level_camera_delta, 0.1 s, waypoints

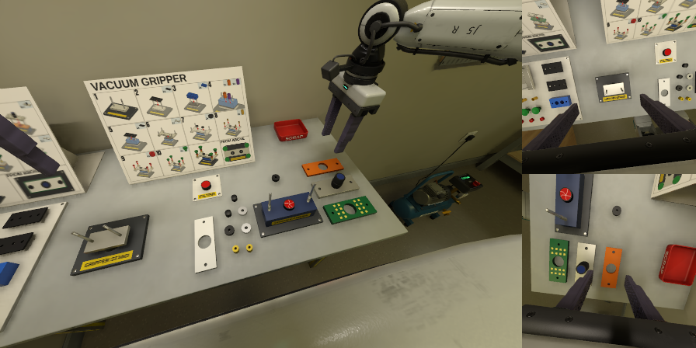R 207 327 392, -1 100 1, -24 -1 97, 66. L -401 203 164, 0 100 0, 97 0 24, 128. Base. Head -14 51. Camera 1286, 0 78 63, 100 0 0

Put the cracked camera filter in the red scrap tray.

R450470440500499500482 L500500500 B500500500 E500499
